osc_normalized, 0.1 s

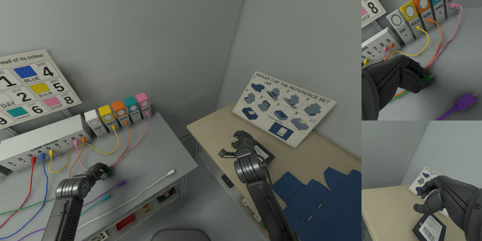R 465 -232 1015, 52 2 -85, 76 -48 45, 21, tips 13 22 104, 20 56 106, 5 57 105, -8 34 56, -18 33 50. L 380 341 864, 13 -23 -97, -88 -47 0, 7, tips 13 -28 104, 21 -48 105, 5 -48 105, -8 -34 53, -17 -33 48. Base. Head 0 48. Camera 130 0 1513, 67 0 -74, 0 -100 0

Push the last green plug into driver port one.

[0.000, 0.000, 0.000, 0.000, 0.000, 0.000, 0.47, 0.000, 0.000, 0.000, 0.000, 0.000, 0.000, 0.000, 0.000, 0.000, 0.000, 0.000, 0.000, 0.000, 0.000, 0.000, 0.000, 0.000, 0.000, 0.000, 0.000, 0.000, 1.00, -0.006, 0.019, 0.012, 0.001, -0.009, 0.003, 0.001, -0.010, 0.005, 0.000, 0.000, 0.000, 0.000, 0.000, 0.000, 0.000, 0.000, 0.000, 0.000, 0.000]
